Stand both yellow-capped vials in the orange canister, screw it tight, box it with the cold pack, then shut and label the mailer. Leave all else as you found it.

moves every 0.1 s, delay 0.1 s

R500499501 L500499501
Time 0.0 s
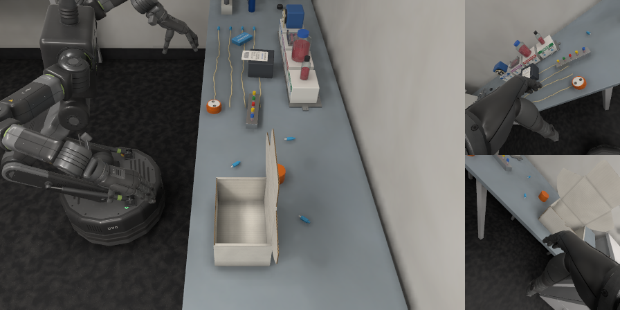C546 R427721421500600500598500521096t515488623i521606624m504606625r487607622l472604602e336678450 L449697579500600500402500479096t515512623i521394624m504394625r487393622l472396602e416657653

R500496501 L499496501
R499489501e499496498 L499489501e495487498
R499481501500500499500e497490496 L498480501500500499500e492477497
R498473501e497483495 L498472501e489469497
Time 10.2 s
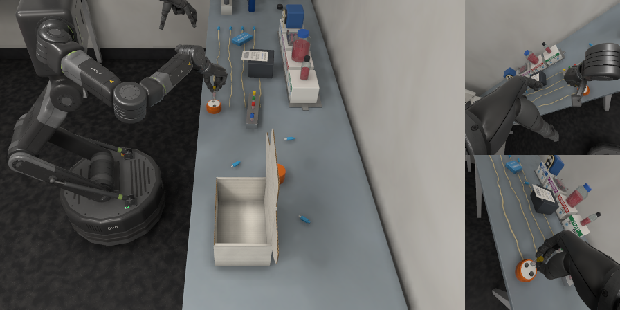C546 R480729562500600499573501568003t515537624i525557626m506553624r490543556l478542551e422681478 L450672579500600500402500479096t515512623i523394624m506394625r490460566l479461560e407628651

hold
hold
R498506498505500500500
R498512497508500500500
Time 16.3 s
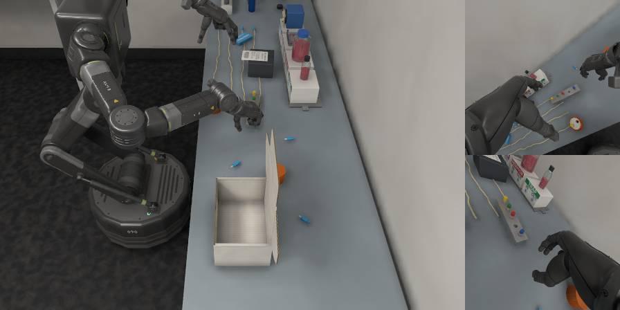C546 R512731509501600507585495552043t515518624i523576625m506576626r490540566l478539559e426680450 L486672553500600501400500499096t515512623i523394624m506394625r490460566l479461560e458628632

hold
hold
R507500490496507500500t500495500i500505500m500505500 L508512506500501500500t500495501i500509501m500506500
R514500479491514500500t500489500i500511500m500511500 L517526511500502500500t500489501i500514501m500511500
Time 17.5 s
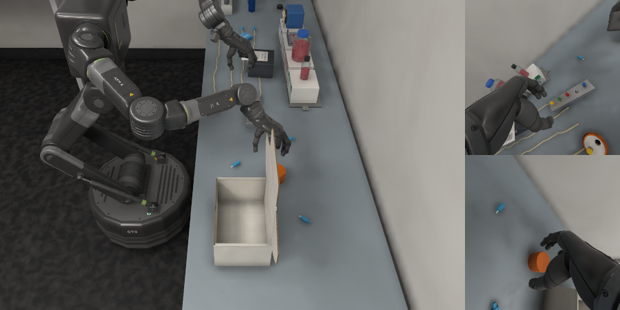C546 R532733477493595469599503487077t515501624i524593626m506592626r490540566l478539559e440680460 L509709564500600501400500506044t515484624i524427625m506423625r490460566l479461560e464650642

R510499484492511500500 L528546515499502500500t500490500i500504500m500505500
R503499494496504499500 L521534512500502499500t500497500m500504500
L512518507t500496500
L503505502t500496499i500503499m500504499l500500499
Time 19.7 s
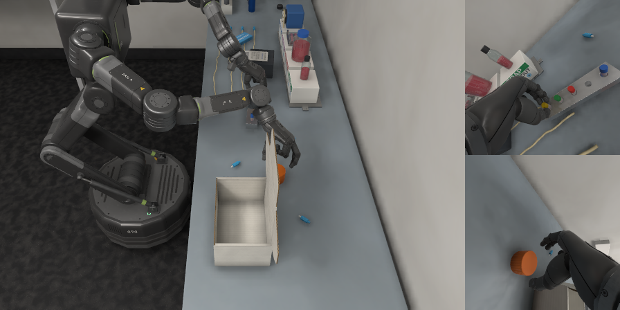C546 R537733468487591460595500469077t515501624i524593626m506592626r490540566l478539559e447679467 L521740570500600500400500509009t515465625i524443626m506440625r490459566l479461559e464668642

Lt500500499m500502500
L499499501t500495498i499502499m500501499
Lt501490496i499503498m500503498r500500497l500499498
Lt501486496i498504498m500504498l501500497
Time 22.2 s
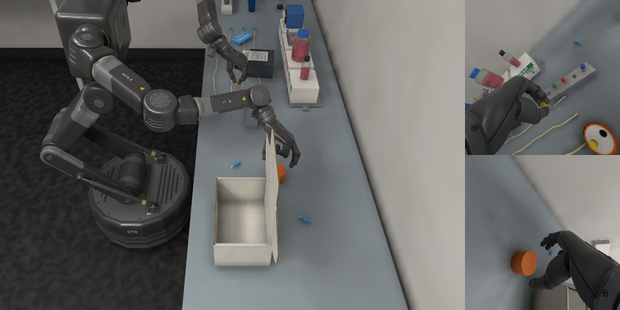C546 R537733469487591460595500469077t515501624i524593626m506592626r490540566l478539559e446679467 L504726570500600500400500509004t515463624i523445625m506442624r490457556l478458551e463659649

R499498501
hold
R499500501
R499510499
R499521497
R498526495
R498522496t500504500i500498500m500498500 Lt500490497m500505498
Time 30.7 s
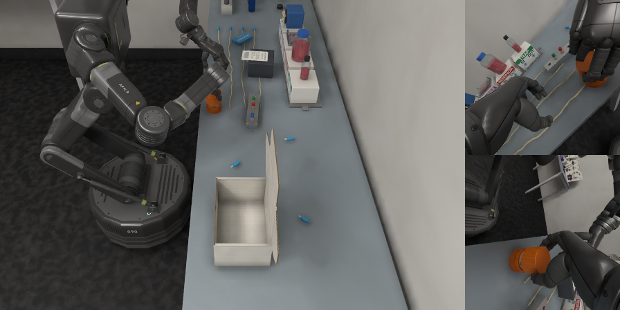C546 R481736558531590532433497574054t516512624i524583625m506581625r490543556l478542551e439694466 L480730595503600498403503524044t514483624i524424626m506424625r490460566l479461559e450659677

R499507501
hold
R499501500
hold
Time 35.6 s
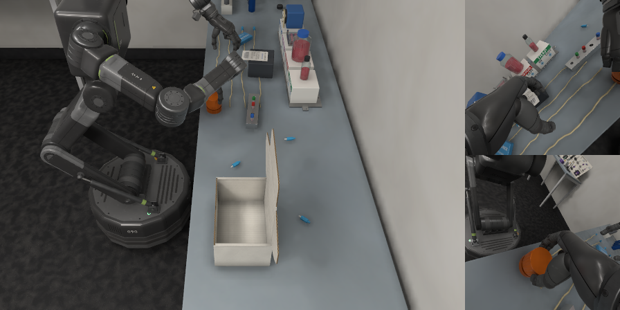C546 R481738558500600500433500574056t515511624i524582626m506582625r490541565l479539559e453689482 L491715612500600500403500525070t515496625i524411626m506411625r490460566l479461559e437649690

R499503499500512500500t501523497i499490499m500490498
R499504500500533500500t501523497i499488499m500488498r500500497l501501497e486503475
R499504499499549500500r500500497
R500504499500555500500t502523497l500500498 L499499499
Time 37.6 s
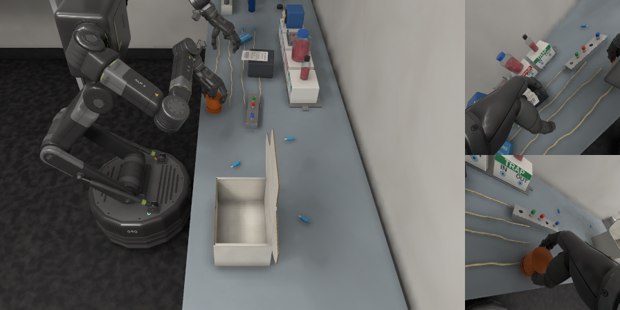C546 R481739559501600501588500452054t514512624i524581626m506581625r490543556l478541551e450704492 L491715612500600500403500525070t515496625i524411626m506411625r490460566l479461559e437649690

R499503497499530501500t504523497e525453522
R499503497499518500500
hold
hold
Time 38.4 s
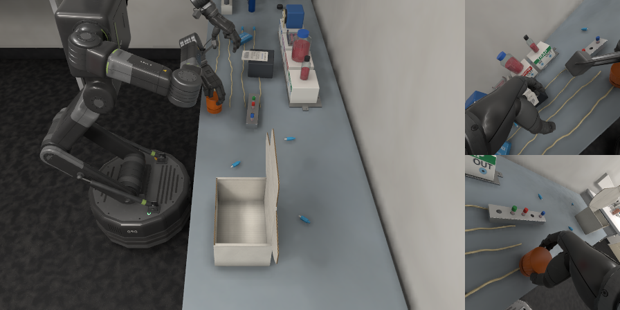C546 R481737558500600500567500426054t517512625i524581626m506581625r490543556l478541551e461684499 L491713611499600493403500522072t515497625i524409626m506410625r490460566l479461559e437649691

R506453490502479490500t500524496e502434475 L502458483467487507500
R507442488503470485500e492423463 L501456484463486508500e479506515
R507438489504466484500e480436454 L501460486462487508500e481508516
R506438493504464483500e471459445 L501463488462489507500
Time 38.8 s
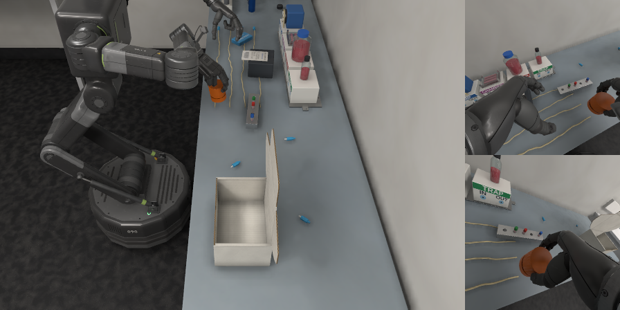C546 R485715555517598507588488455054t516512624i524581626m506581625r490543556l478541551e459654486 L493694602495582443400496503076t515499625i524408626m507408625r490460566l479461559e428651697

R505442495504463482500e463479441 L501468489462490506500
R504444499505463482500 L501469490461492506500
R503448501505463482500 L500473491460493507500
R502451504505464482500 L500476492460495508500
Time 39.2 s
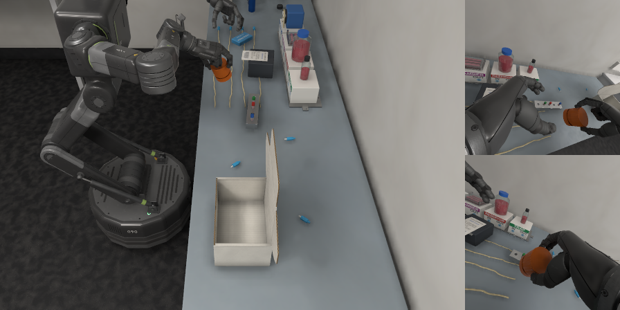C546 R487695554531592523595469496054t516512624i524581626m506581625r490543556l478541551e448648468 L493681598498546411401488496076t515499625i524408626m507408625r490460566l479461559e423655701

R502454505505465482500 L499479493461497509500
R502459507505465482500e462503470 L499483493461500511500
R503463508505466483500e470499479 L498487492461502512500e508511495
R502467509505468484500e480494488 L498492490462503514500e514510492
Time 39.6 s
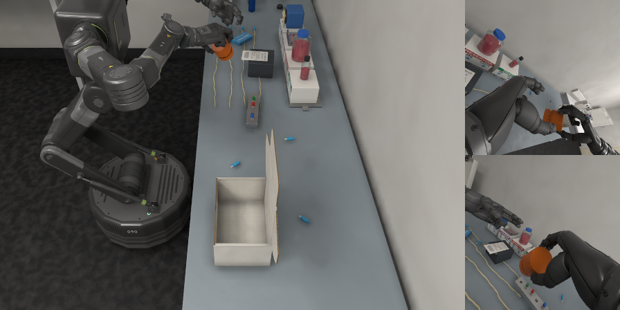C546 R488676558535581547572444541054t516512624i524581626m506581625r490543556l478541551e429648450 L493671594498487401404472506076t515499625i524408626m507408625r490460566l479461559e422664702

R503469509506469485500e489484497 L496495488464504515500
R504472509506470484500 L496500488470504515500
R504473509506470484500e504460516 L496501490477504513500
R504475510505469483500 L497501495487502508500
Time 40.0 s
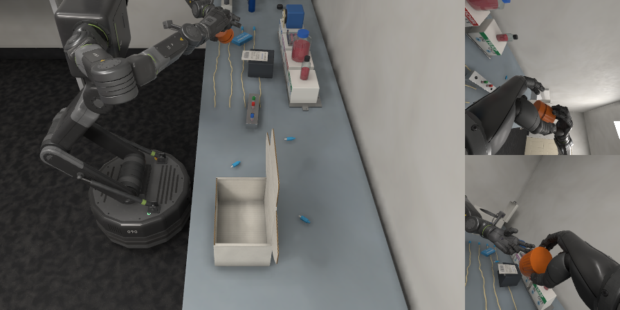C546 R489664563528569567536428560054t516512624i524581626m506581625r490543556l478541551e426637452 L492669590500446416412460526076t515499625i524408626m507408625r490460566l479461559e428670698

R503479510504467483500
R504481510504465482500 L498500500499500500500
R505484509504465482500
R505488506504470484500
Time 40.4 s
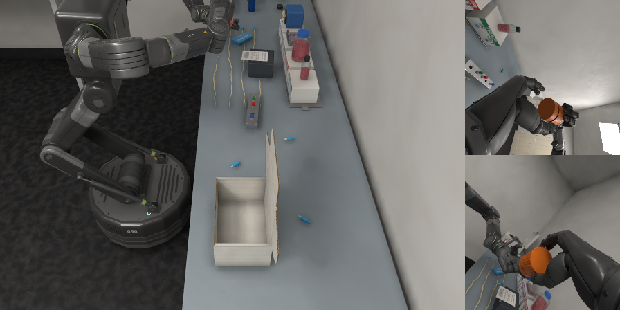C546 R490657567512562578494422563054t516512624i524581626m506581625r490543556l478541551e434632460 L492669589501442418413459528076t515499625i524408626m507408625r490460566l479461559e428671698

R504491504503476487500
R501494502502487493500
hold
R498498499501499500500 L498498499
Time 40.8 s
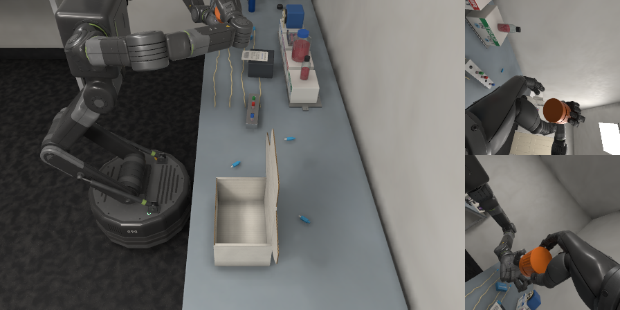C546 R492654568499558581466423554054t516512624i524581626m506581625r490543556l478541551e444633470 L492669590501442418413459528076t515499625i524408626m507408625r490460566l479461559e428671698

hold
hold
hold
R499499500500501499500 L499492490
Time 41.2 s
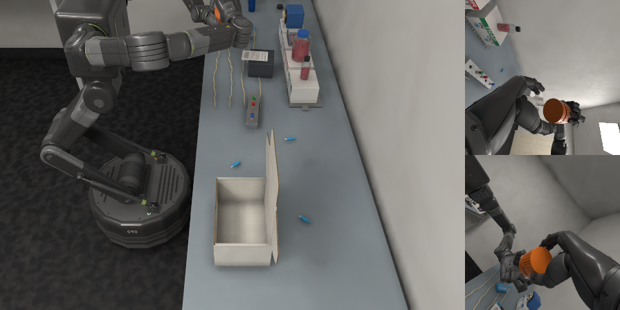C546 R492654568499557582465423554054t516512624i524581626m506581625r490543556l478541551e445633470 L492669589501442418413459528076t515499625i524408626m507408625r490460566l479461559e428671698

R498499500501502499500 L499485481
L498483477
L498487481t500498500i500502500m500503500
L499491488t500496500i500504500m500505500
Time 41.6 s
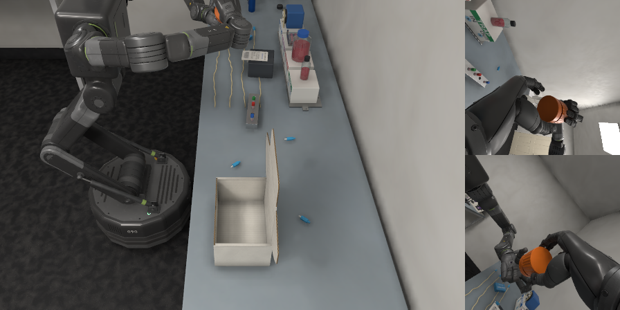C546 R492654568500557582466423554054t516512624i524581626m506581625r490543556l478541551e444633469 L492664582501442418413459528075t515499625i524408626m507408625r490460566l479461559e433671694

L499494494m500505500
L499497498t500496500i500504500m500505500
Lt500496500i500504500m500505500
Lt500496500i500504500m500505500
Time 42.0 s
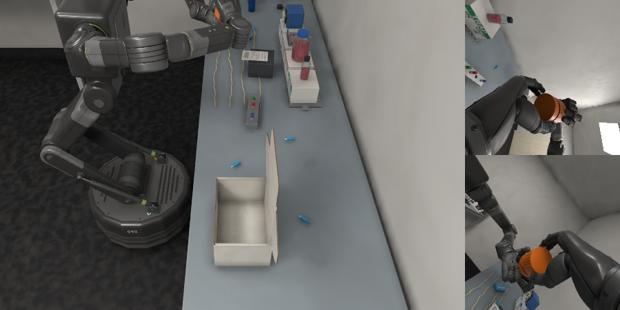C546 R492654568500557582466423554054t516512624i524581626m506581625r490543556l478541551e444633469 L492663580501442418413459528066t515494625i524413626m506414625r490460566l479461559e435670693

Lt500496500i500504500m500505500
Lt500496500i500504500m500505500
Lt500501500i500504500m500505500
Li500505500m500499500
Li500505500m500499500
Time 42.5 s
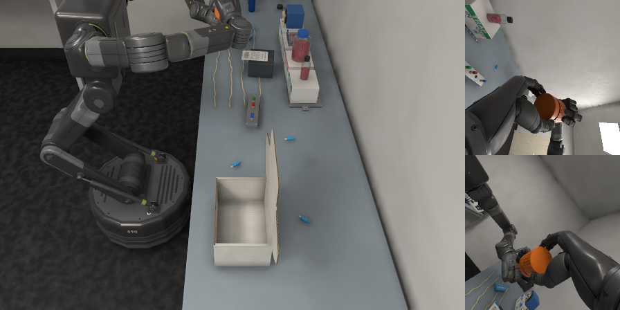C546 R492654568500557582466423554054t516512624i524581626m506581625r490543556l478541551e444633469 L492663580501443418413459528058t515493625i524419626m506420625r490460566l479461559e435670693

R499499500500502502500 L499498499500499497500t500499500i500500499m500501500
R499499500500513517500e489495490 L499498500500490485500t501490499i500503499m500506499r500499498l500500499
R500499500500524535500 L499498500500480472500t501481498i499507499m500509498r500500497l500500497
R500499499500531545500 L498499500500474464500t501477497i499511499m500511497r500500497l501500497
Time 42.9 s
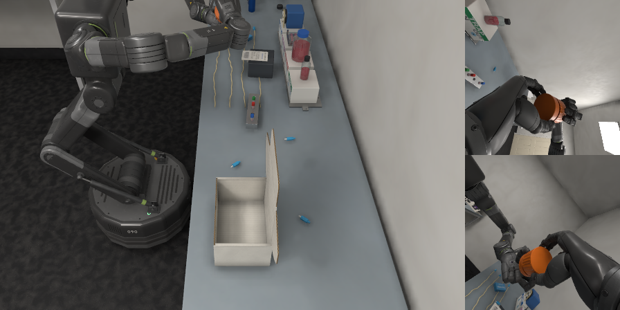C546 R492654569501557582475420555054t516512624i524581626m506581625r490543556l478541551e443633468 L492662580500442418409466524057t515492624i524420625m506420625r490460566l479461559e436671692

R500499499500533547500 L498499500500473462500t500480498r500500497e517522479
R500499499500533546500 L498499500500474462500t500478497i499514498m500514497r500500497l501499498
R500499500500533546500 L499499501500474462500r500500497l501499498
R500499500499533547500 L498499501499474462500r500500497l500500498
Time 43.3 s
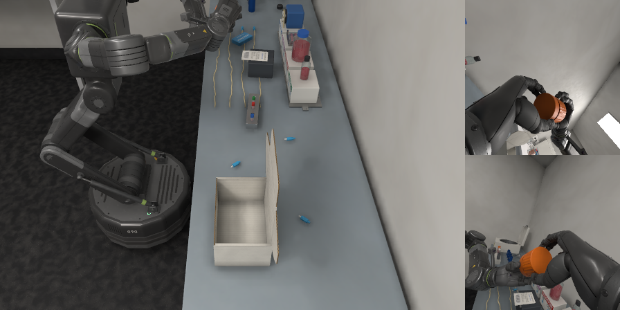C546 R492654568500557582558433547054t516512624i525581626m506581625r490543556l478541551e430628459 L492662580501443418404522484054t516490624i524420625m506420625r490460561l479460555e443681682

R500499500499533547500 L498499501499473462500i499513499r500499497l500500498e514519474
R501499500499534546500e492478509 L497499501499473462500
R500500499499534546500e500485512 L498499501500473462500r500499498l500499498
R499501499499533547500 L498499501500474462500
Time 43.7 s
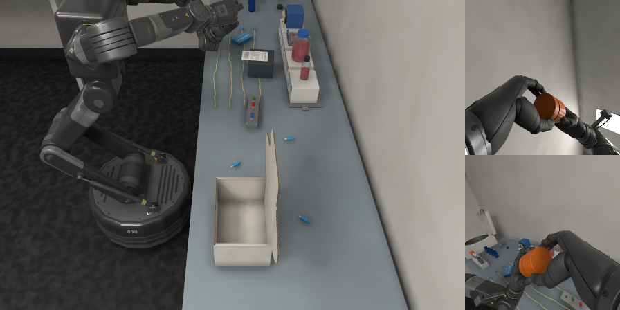C546 R492654569500558582597480515054t515511624i524580626m506581625r490543556l478541551e426620461 L492662580501443418433561457054t514490624i524421625m506420625r490459559l479460553e448687674

R500499499499533547500 L498498501500474462500
R500500500499532546500e508474531 L498499502500474462500t503476497i498511498m500512497r500499499l500499499e511500480
R499500500499530543500 L498499502500475464500
R499499500499520528500 L498498502499484477500
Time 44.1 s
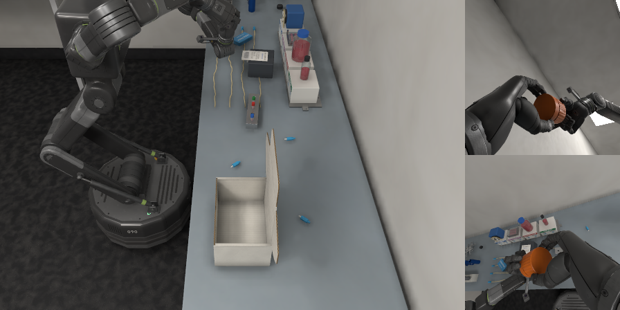C546 R492655568498558581580550466054t515511624i524581626m506581625r490543556l478541551e429610474 L492662580501443418500582443054t515491624i524422625m506422625r490458557l478459551e453689664

R499499500 L498499501499494491500r499499499
hold
hold
hold
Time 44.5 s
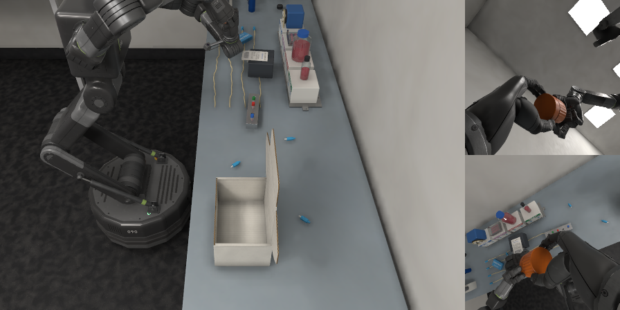C546 R492655569498558581565562457054t515511624i524581626m506581625r490543556l478541551e430608476 L491662580501442418517581443054t516491624i524422625m506422625r490458556l478458551e454689663

R501499499t501512499i499495499m500495499
Rt499500500i500500501m500499500
Rt500499500i500501500m500501500
R500498499500498497500t500499500i500502500m500502500 L499498501500502503500t500476497
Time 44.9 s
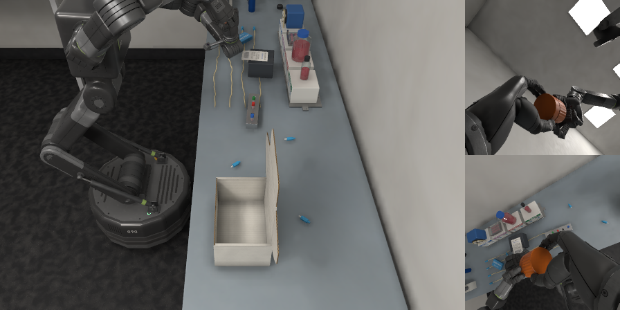C546 R492655568498558581566562457057t515509624i525582626m506581626r490543556l478541551e430609476 L491662580501442418517581443054t516491624i524422625m506422625r490458556l478458551e454689663

R500499499501488482500t500499500m500502500 L499498501500511515500
R500499501501476465500t500498500i500503500m500503500e490513476 L500498501500520528500e493500513
R499499500501469455500t499495500i500506500m500506500r500500503l500499501 L499499500500525536500
R498498501500467452500r500499504l501498505 L499498499500527538500
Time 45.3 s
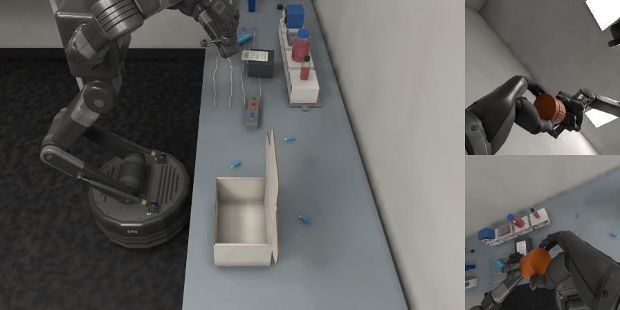C546 R493655568499558581588539474063t516506624i525584626m506584626r490543556l478541551e428613468 L492662581501443418486581443054t515491624i524422625m506422625r490458556l478458551e451689667

R498499501501467452500t499498500i499503500r500498507l500499504 L500500500500527538500
R498499501501467453500t500501500l500499503 L500500500500526538500e489489524
R499499501501467454500r500501503l500500502 L500500501500526538500
R499497501500467453500r500500502 L499498501500526537500
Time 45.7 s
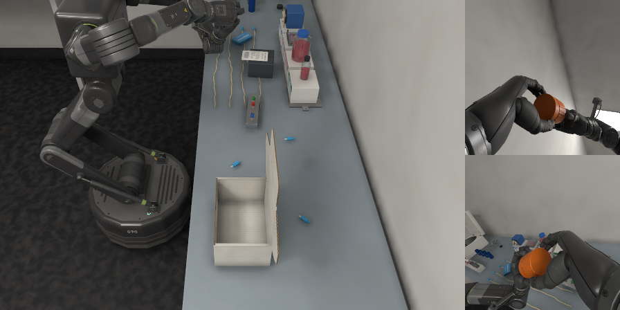C546 R492655569499558582595474519069t515504624i524589626m506589626r490541563l478540556e428624459 L492662580501443418428557459054t514491624i524422625m506422625r490458556l478458551e446686677

R498496501501468453500r500500502l501500502e512509503 L499499501500526537500
R497498501501467454500e520520503 L499499501500526537500
R498500500501467454500r500499501l500500502 L499500500500526537500
R498500500500467454500t500502500m500497500r500499501 L499499499500527537500
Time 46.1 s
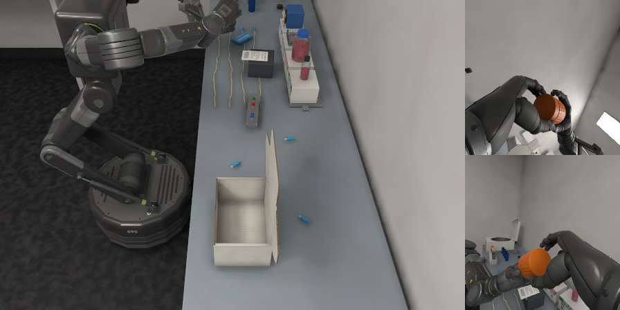C546 R492654569500558582553431549069t515504624i524589626m506589626r490541565l479539558e432627461 L492662580501442418402517487054t514491624i524422625m506422625r490458556l478458551e442680684

R497499501500467454500t500505500i500497500m500495500 L499499500500527537500e484474521
R496498501500469457500m500495500 L499499501501525534500
R497499501501479472500t500504500m500495500 L498499501501516523500
R498499500501491489500t500504500i500497500m500495500 L499499500501506510500
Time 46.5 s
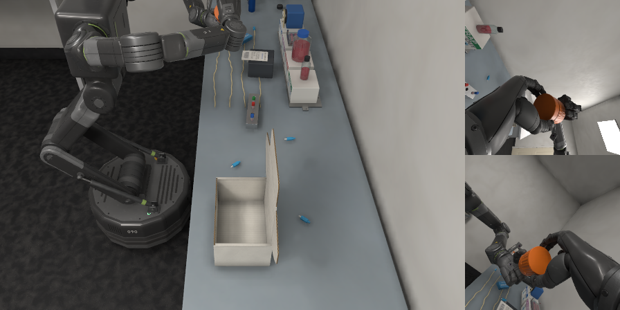C546 R492654569500558582477421556062t515508624i524586626m506584626r490540566l478540559e443632469 L492662580500442418409467523054t514491624i524422625m506421625r490458556l478458551e436671692

Rt500504500m500495500
R498498499500502503500t500499500i500497500m500500499 L499498499500498497500
R498498500500513518500i500496500e489495490 L499498499500490485500
R499498501500525535500 L499499500500481471500
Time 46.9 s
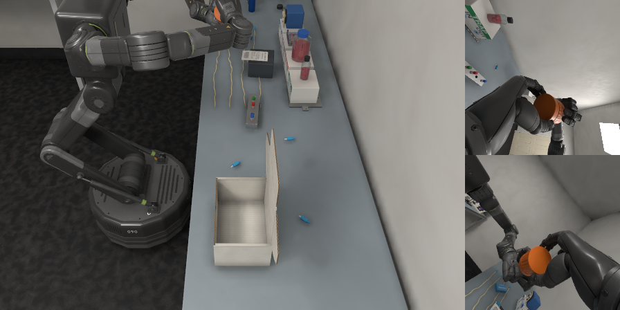C546 R492654569499557582466423554057t515510625i524584626m506581626r490540566l478540559e445633470 L492662580501443418413460527054t514491624i524422625m506421625r490458556l478458551e435670693

R500499500500532545500t500504500i500500499m500498500 L499499500500475463500t503476497
R500499499500533547500t501514499i500498499m500494499r500501498l501500499 L499498500500473462500e517523478
R499499499500533547500t502523497i499493499m500491498r500500497l501500497 L499498500499473462500
R499499500500533546500t503523497i499491499m500490498r500500497 L498499500499473462500
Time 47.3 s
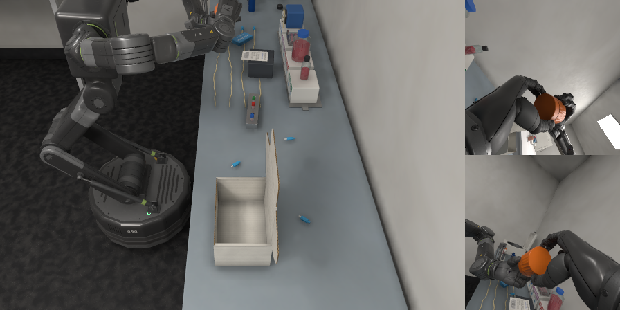C546 R492654569499557582532423555057t514510624i524583625m506581625r490540565l478540559e435630462 L492662580500443418400503498054t516491624i524422625m506422625r490458556l478458551e440677687

R499500501500533546500t503523497i499488499m500488498r500500497l501500498 L498500500499473462500e515522474
R500499501500533547500r500500497l501500498 L498499500500473462500
R500499500499533547500r500500497l500500498 L498499500500473462500t499476497
R500499500499533547500r500500497l500500498 L498499500500473462500
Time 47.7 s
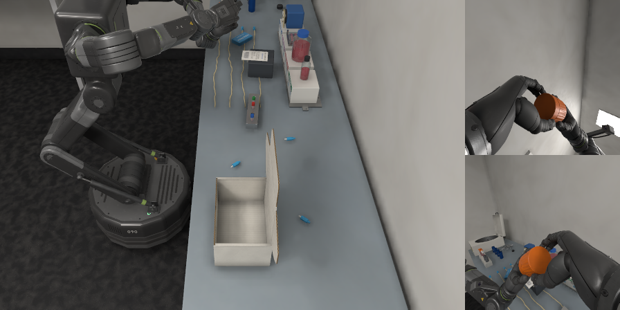C546 R492655569499557582590465526054t514511624i524581625m506579625r490540562l479540556e429626459 L492662581501443418422551464054t517491624i524421625m506421625r490458556l478458551e446685677

R500499501499533546500 L497499500500474462500e513507476
R500499501499533546500r500501497l500501498 L497499500500474462500
R500498501499533546500e506472533 L498499500500474462500
R500498501499531544500 L498499500500475464500
